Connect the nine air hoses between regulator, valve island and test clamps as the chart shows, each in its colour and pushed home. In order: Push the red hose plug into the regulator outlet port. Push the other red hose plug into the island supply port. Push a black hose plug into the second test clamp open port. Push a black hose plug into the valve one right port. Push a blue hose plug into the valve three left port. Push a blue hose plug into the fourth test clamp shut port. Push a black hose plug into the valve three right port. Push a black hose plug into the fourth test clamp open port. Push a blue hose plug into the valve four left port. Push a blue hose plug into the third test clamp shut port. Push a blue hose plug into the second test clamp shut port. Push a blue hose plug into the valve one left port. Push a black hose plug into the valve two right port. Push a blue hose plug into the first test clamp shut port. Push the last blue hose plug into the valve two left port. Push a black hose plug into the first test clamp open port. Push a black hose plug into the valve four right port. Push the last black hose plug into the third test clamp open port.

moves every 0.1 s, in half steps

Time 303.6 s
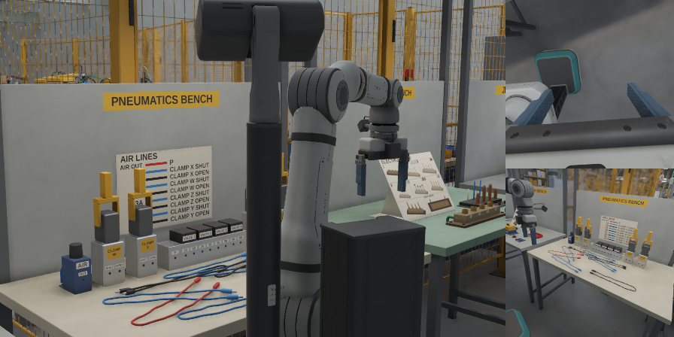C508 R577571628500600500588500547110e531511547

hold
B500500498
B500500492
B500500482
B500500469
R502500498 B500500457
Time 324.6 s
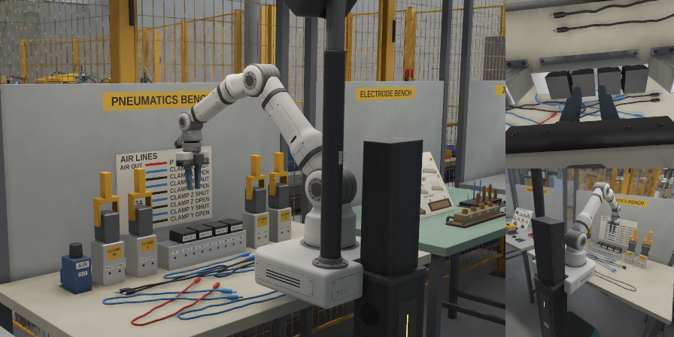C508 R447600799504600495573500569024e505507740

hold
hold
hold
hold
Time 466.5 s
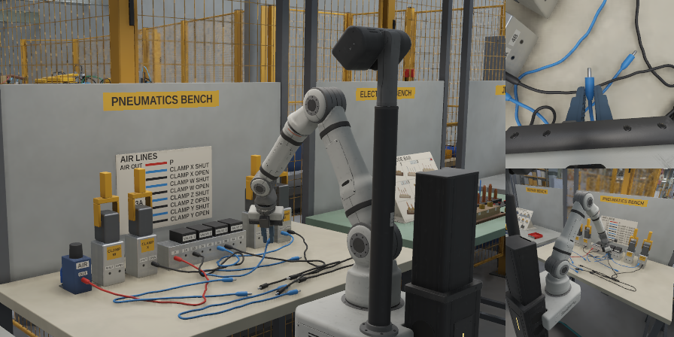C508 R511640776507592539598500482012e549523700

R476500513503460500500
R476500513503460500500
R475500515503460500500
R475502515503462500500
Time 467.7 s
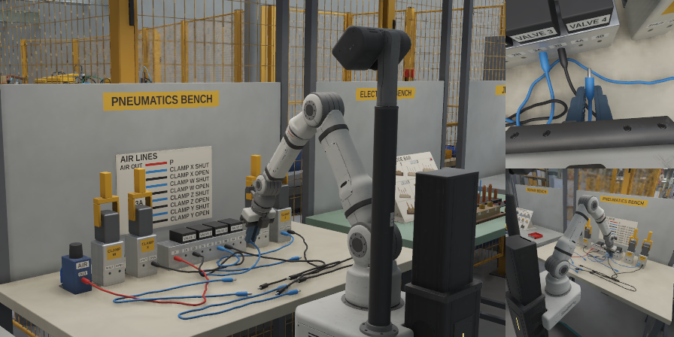C508 R495643786473589535579500561012e549528709

R467542535500482500500
R471528530500488500500
R483512517
hold
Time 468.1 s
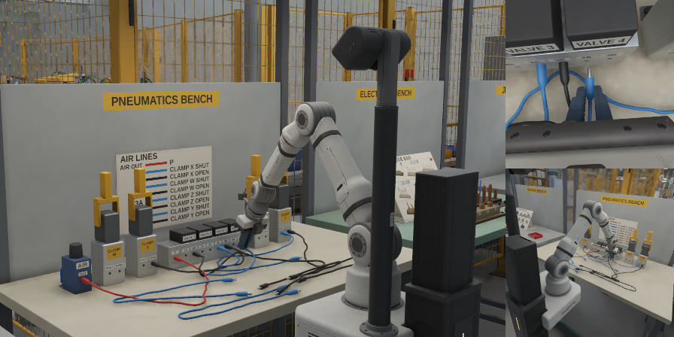C508 R489650792470590532573500568012e544534716

hold
R499498499
hold
hold
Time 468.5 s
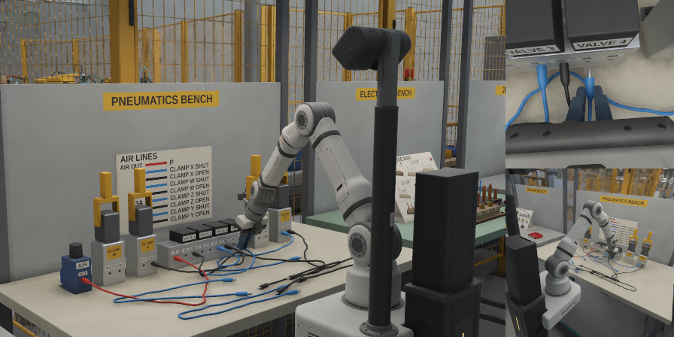C508 R489650792470590533573500568012e544534716

R496500504499498499500
R492498511496496496500
R488498516
R489498514497498497500
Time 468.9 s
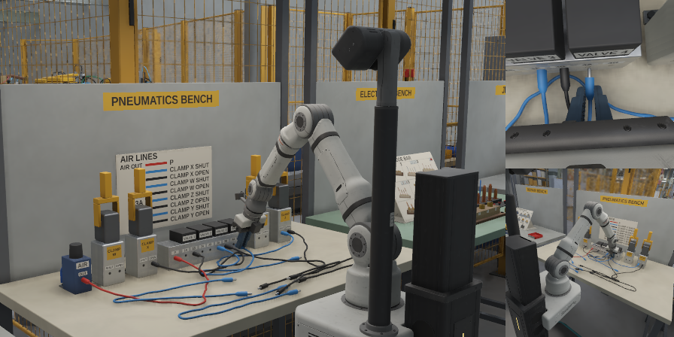C508 R487650794471591530572500570012e543536717

R489500512
R489500514
hold
R490498510
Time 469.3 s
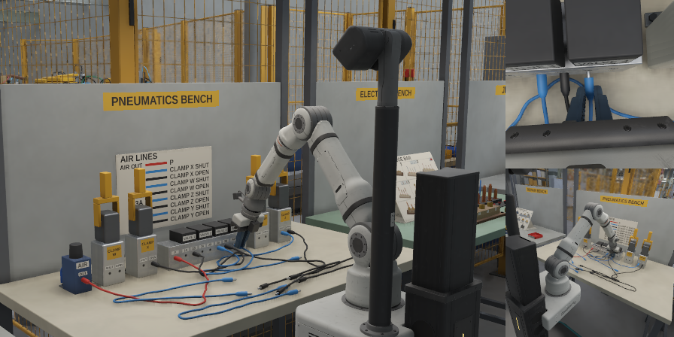C508 R486650795472592528571500570012e542537719

hold
hold
R486500514
R481500520
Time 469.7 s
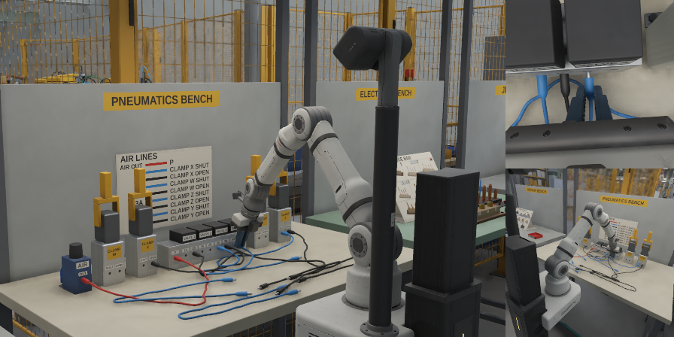C508 R486650795473592528571500570012e542537719

R476500524
R472500529
R476500524
hold
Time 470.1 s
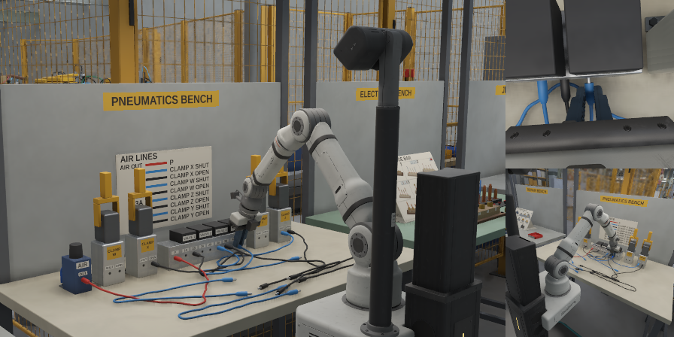C508 R485650796473593527571500570012e541539720

hold
R482502519509500508500
R482502519510500510500
R482502519510500510500
R482504519511500508500
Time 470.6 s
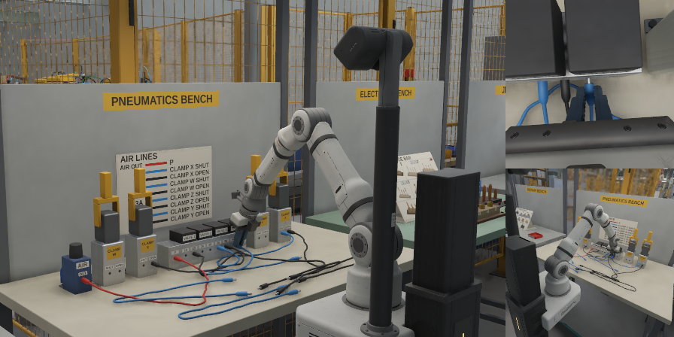C508 R485650796471591529571501570012e541539720

R482504519511500508500
R482504519510500510500
hold
hold
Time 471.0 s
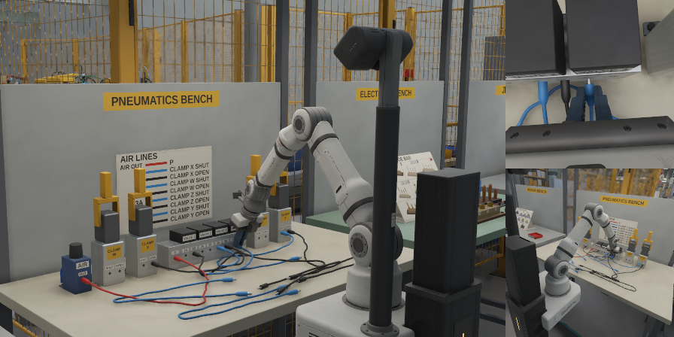C508 R485650797469590531571500570012e542538719

hold
R483504517506500503500
R483504517503500500500
R483502517500500500500
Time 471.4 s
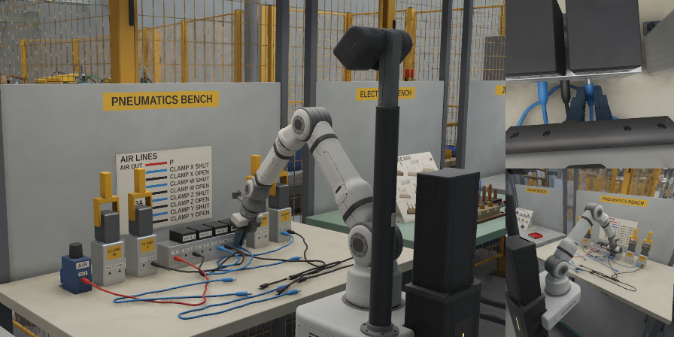C508 R485650797471591530571500570012e542538719

R483502517500500500500
R483502517501500501500
R483502517501500501500
R483500517501500501500
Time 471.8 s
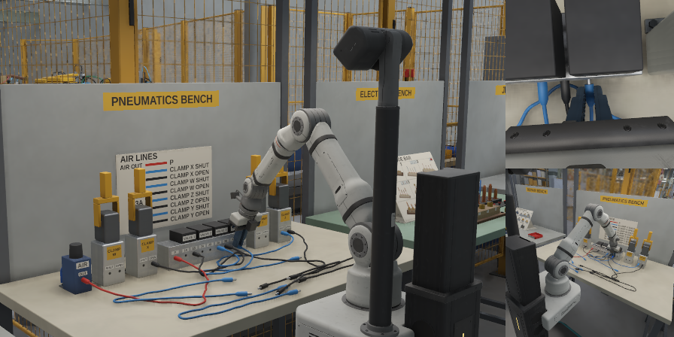C508 R485650797473592527572500570012e541539720

R483500517500500500500
R483500517500500500500
R483498517501500501500
R483498517503500500500
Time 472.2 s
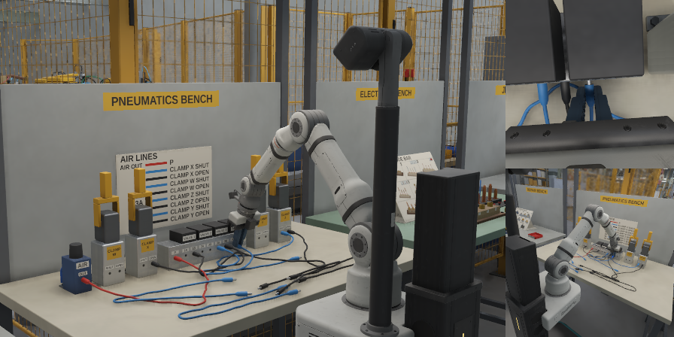C508 R484650797476594524572500570012e540540721

R483498517503500500500
hold
hold
hold
R489498512
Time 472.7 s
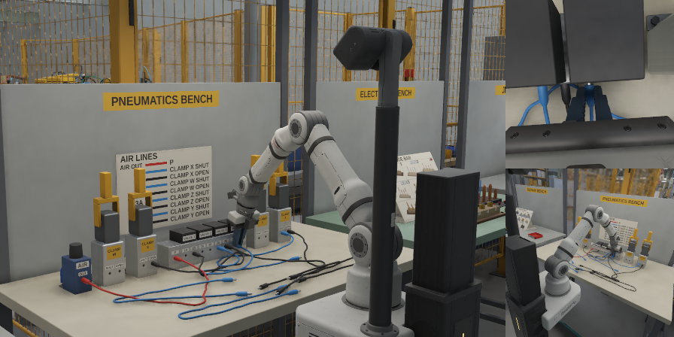C508 R484650797478595523572500570012e539541721

R494498506
R499498501
R503498497
hold
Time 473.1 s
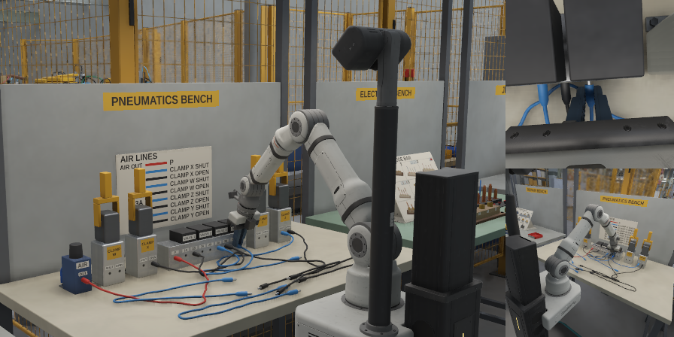C508 R484649797476594525572500570012e540539720

R504500496
hold
hold
R504500496497500500510
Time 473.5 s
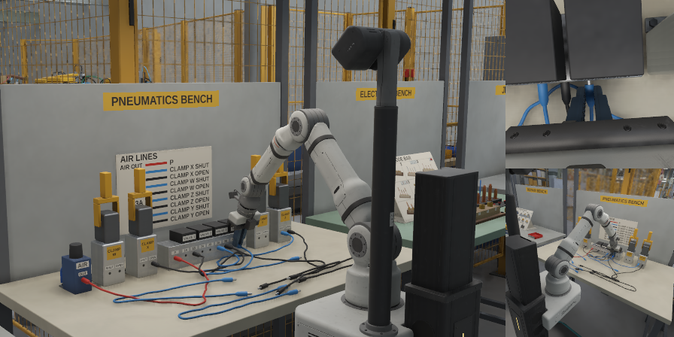C508 R484649797476593526572499570012e541539720

R504500496497500500508
hold
hold
hold
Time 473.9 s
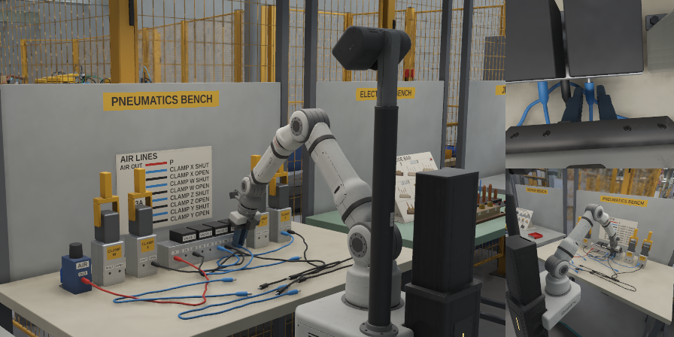C508 R485650796476594525572500570020e541539720

hold
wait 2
R500500500504500504500
R500500500509500508500
R500500497512502511500
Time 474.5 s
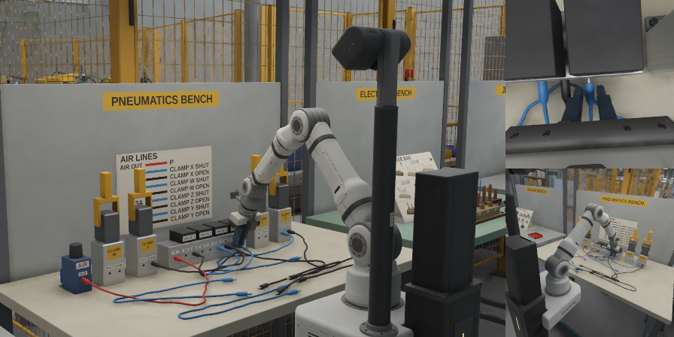C508 R485650796473592527572500570020e541538719

R501500499513502513500
R501500499513502513500
R503500500511502508500
hold
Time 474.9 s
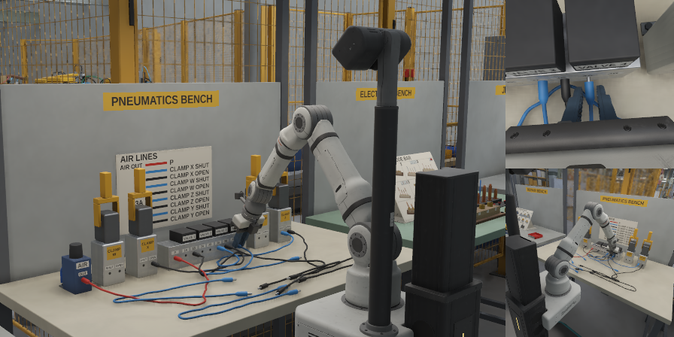C508 R485650796466587536573500568020e543536718

R500500497501500501500
R500500500
hold
hold
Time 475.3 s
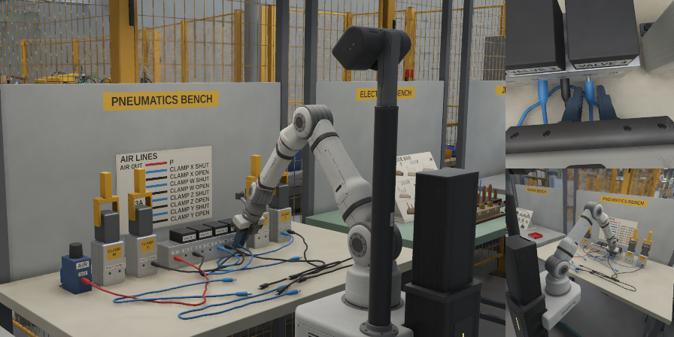C508 R485650796466587536573500568020e543536718

R500500500500500500480
hold
hold
hold
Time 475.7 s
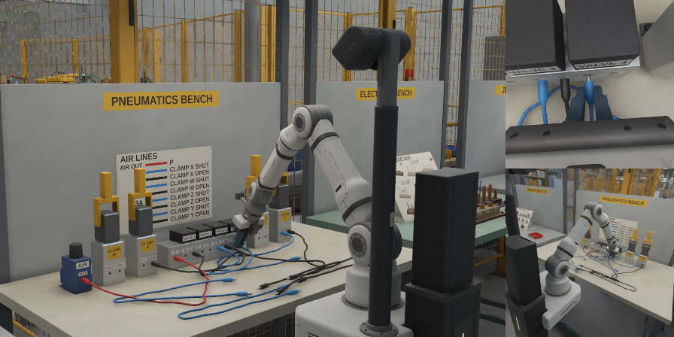C508 R485650796466587536573500568012e543536718

hold
hold
R494500506
R487500513
R482500519
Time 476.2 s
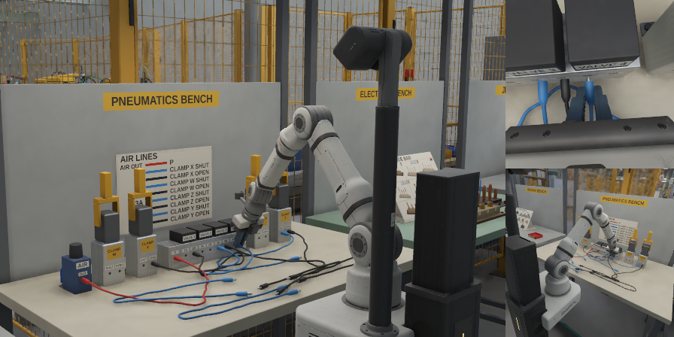C508 R485650796467587535573500568012e542537718

R478500523
R478500523
hold
hold
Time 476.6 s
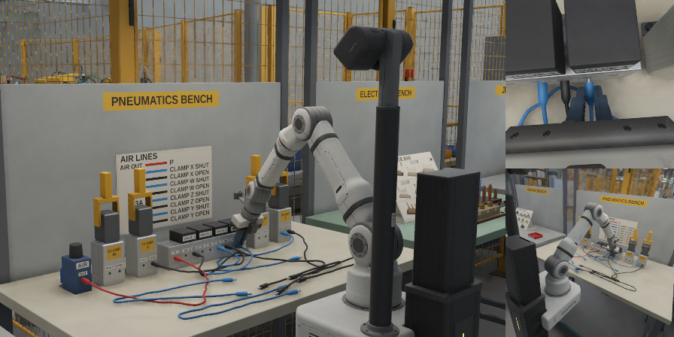C508 R485650797468588534573500568012e542538719

R479498522504500504500
R479498522501500501500
R481498520501502501500
R485498519503502500500
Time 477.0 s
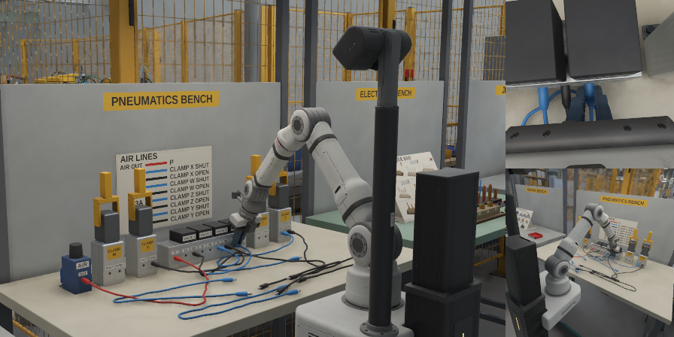C508 R483650798469589533573500568012e541538719

R490498513500500497500
R490498513499500499500
hold
R492498511
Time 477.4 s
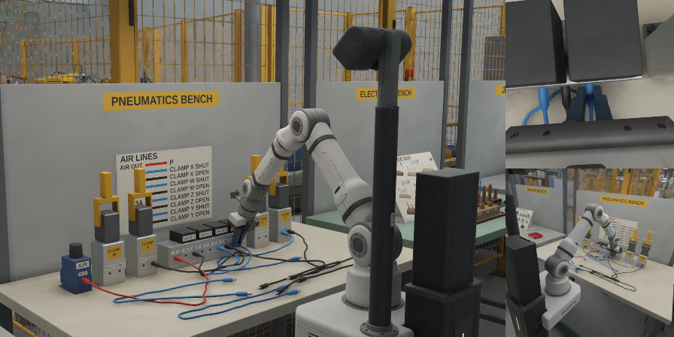C508 R483650798471591531573500568012e541539720

hold
hold
R497498503
R503498497
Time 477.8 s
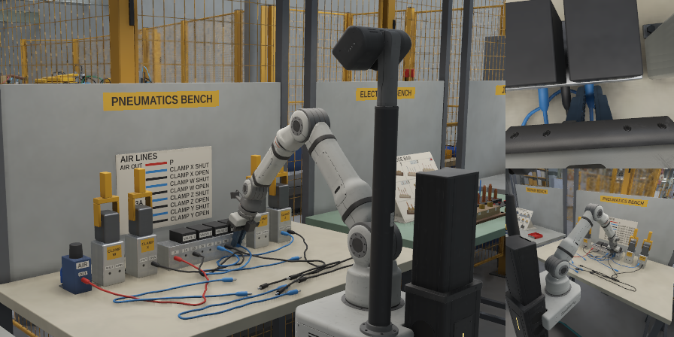C508 R483650798470590531573500568012e541539720

R504498496
hold
hold
R504496496499500499512
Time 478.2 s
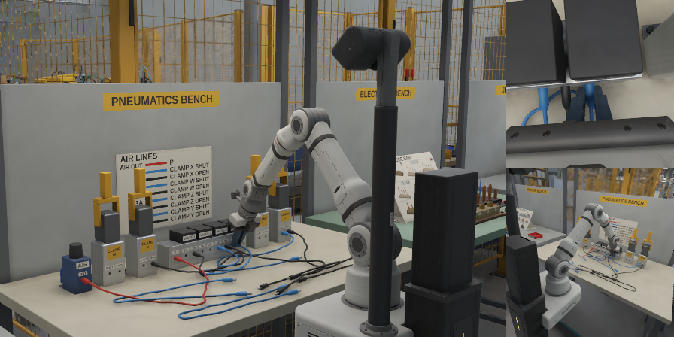C508 R483650798470590532573500568012e541538719

hold
R503498497500500500500
hold
hold
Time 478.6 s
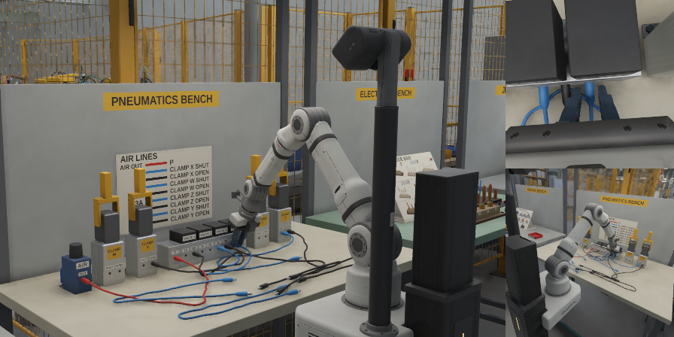C508 R484649798470590532573500568024e541538719

hold
R503488497
R507468493
R515442487500502500500
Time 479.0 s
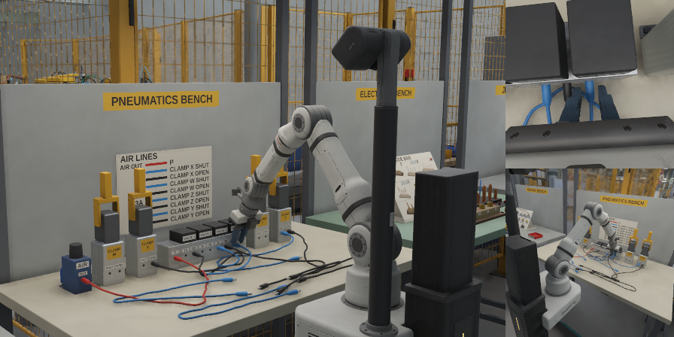C508 R484645797470590532573500568024e542536718

R524422481500508500500
R529430481500518500500
R532462484501528501500
R531494488501536501500
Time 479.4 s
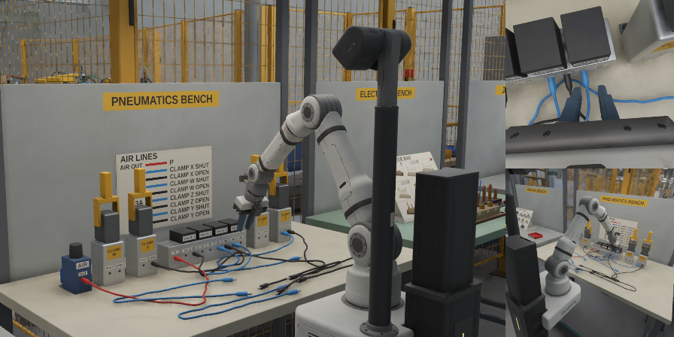C508 R491634793475589537583500556024e548528709

R532506490500540500500
R534506491500540500500
R534504491503540500500
R532506490503540500500
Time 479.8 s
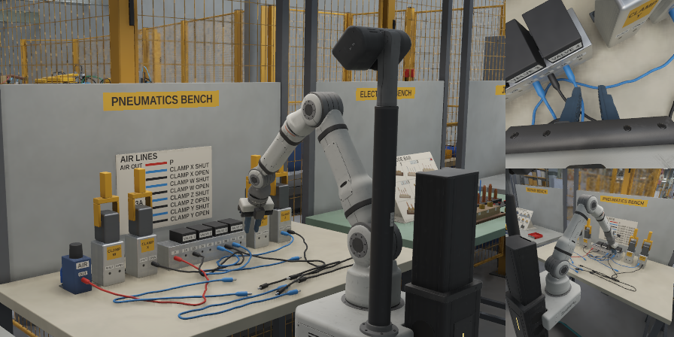C508 R498636791486589544595500531024e548526706

R532508490500540500500
R535508489500540500500
R535506492503540500500
R535506489503540500500
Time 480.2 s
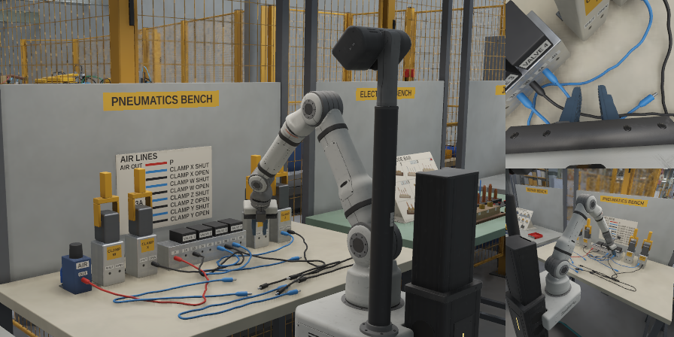C508 R505637789499588547600500503024e548526705

R534506488500542500500
R532506490500540500500
R532508490501540499500
R535508489503540500500
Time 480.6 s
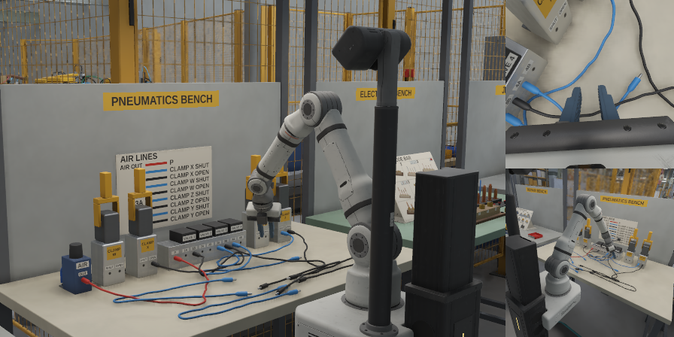C508 R512639787513588546596500473024e547526704

R535506489503540500500
R535506489501540499500
R532508490501540499500
R532508490501540499500
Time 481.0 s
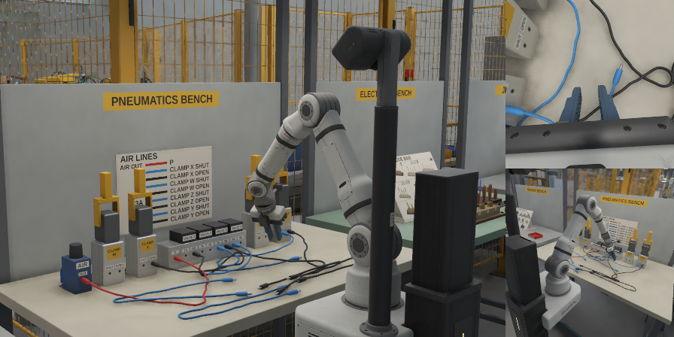C508 R519640785525587541585500447024e546527705

R535506489501540499500
R535506489501540499500
R534506488501540499500
R531506488501538499500
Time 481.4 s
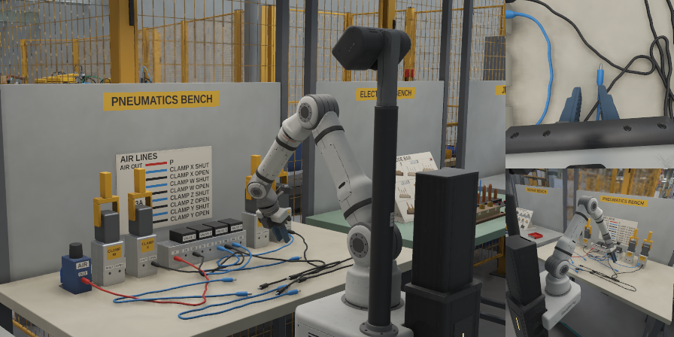C508 R526642782537587533566500425024e546528707

R530506490500534497500
R524506493499528499500
R517504494500522500500
R511500497500514500500
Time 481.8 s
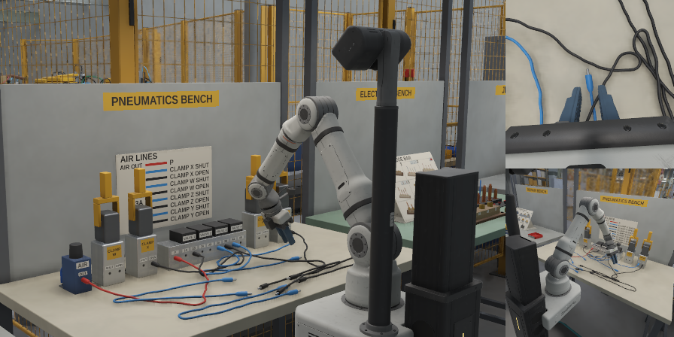C508 R530643781543587525551500414024e545530710

hold
hold
hold
R506514506500496500500
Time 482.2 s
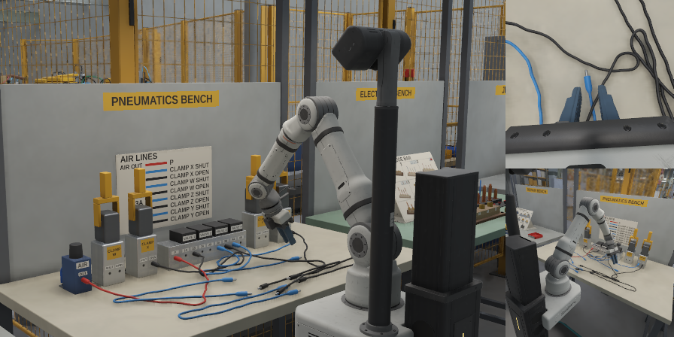C508 R531643781543587525550500413024e545530710

R510532513500492500500
R514550517500488500500
R513556518501488501500
R510552513501492501500
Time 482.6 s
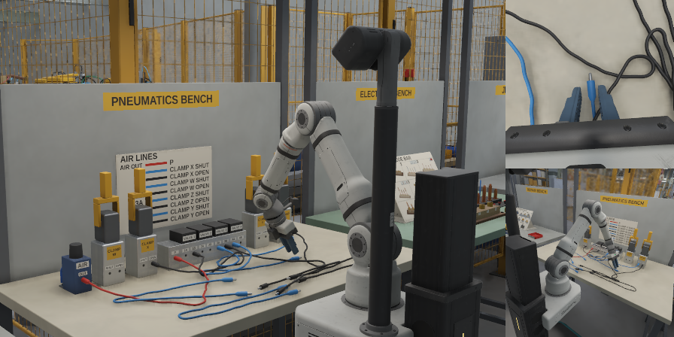C508 R534653784541587528556500417024e544533715

R506542506
R500530500
R499520499
hold
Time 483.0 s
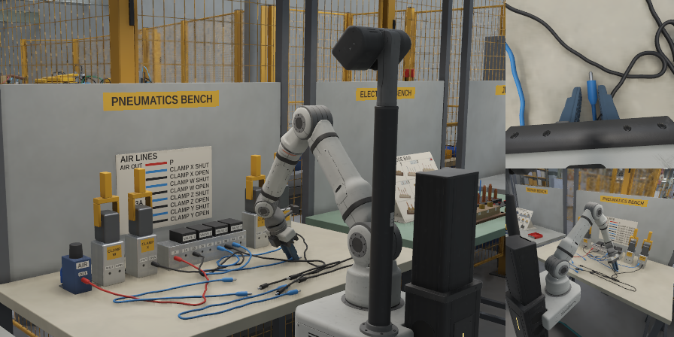C508 R534658785541587529557501418024e543536718

hold
R500506500
hold
R500506500497500500476
hold
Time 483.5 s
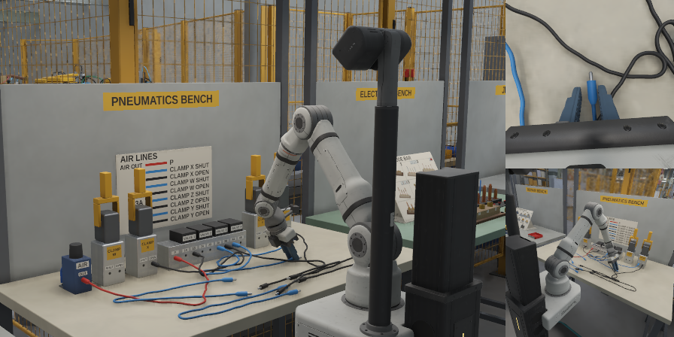C508 R534658785541587529557500418024e543537718

hold
R501506499500500500500
hold
hold
R503502497
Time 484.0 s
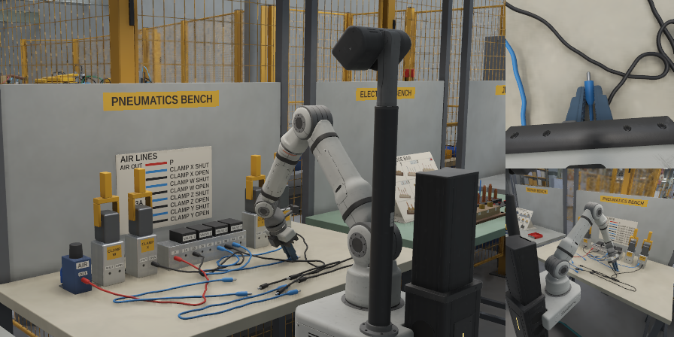C508 R534658785541586529557501418012e543536718

R501486496499498499500
R499462496499492499500
R491430497499484501500
R489416500499476501500
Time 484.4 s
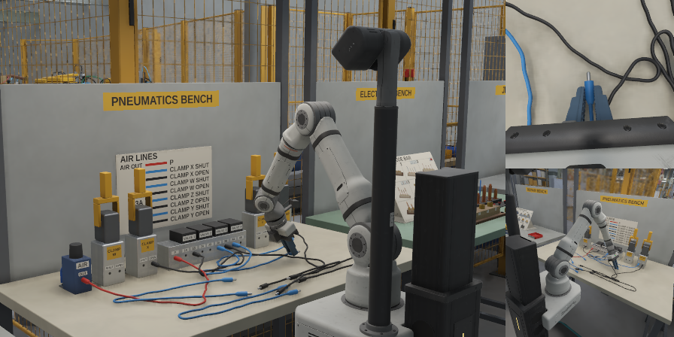C508 R533651785539587531562500421012e545532714

R487434507499468501500
R487464513497464503500
R488486519496462504500
R489494520496462504500
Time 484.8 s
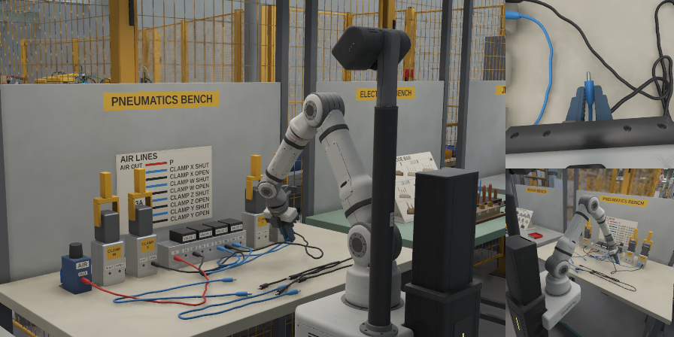C508 R530642787529588538579500439012e550527708

R489498520494462503500
R489500520494462503500
R489498520494462503500
R488498519494462503500
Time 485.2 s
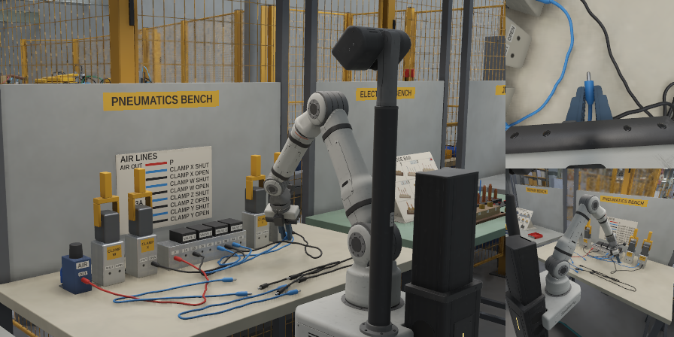C508 R528641791516590540593500463012e553526708

R488498519494462503500
R489500520496462501500
R489498520496460501500
R489498520496460501500
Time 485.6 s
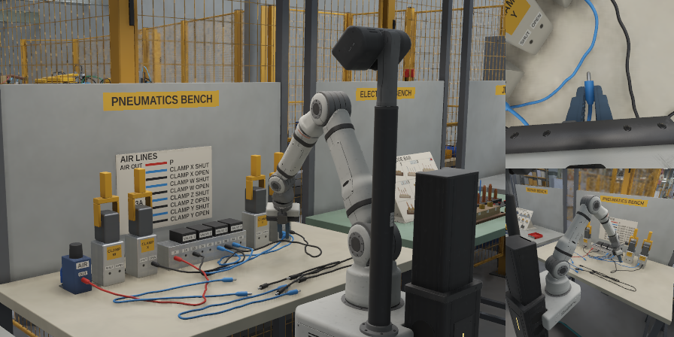C508 R525641795504592540599500490012e555526710

R489500520497462500500
R489500520499462499500
R488498519500460500500
R489498517501460501500
